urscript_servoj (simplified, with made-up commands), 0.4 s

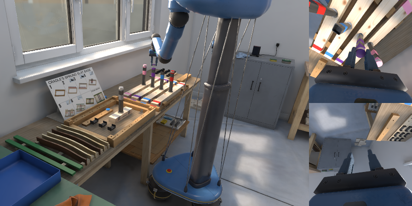R joints 40 1 140 0 -106 1, 386 -473 362, 44 -38 -81, 65 76 0, 44. L joints -19 31 81 0 -112 -11, 579 46 249, 0 0 -100, 50 87 0, 28. Torso joints 790. Base. Camera -1101 1129 790, 76 -51 -41, -53 -85 7
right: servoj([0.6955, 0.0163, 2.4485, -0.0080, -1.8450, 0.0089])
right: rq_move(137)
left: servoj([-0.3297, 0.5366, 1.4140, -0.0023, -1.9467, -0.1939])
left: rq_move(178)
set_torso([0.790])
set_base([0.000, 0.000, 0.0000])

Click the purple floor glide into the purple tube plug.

right: servoj([0.6949, 0.0167, 2.4477, -0.0084, -1.8448, 0.0092])
left: servoj([-0.3329, 0.5300, 1.3631, -0.0022, -1.8903, -0.1906])
left: rq_move(255)
set_base([0.000, 0.000, 0.0001])
